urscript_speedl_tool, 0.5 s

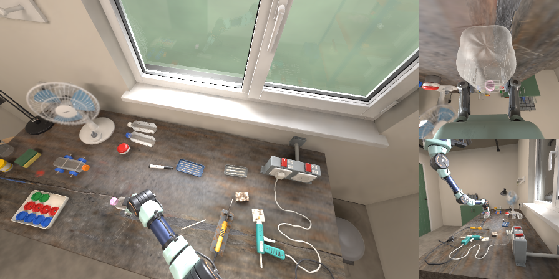R -359 776 138, -55 83 11, -20 0 -98, 50. Base. Camera 846, 0 84 54, 100 0 0

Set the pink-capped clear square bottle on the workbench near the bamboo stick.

speedl(in_tool([0.149, 0.087, -0.106, 0.00, 0.00, 0.00]), a=5)
rq_move(131)
set_base([0.000, 0.000, 0.000])
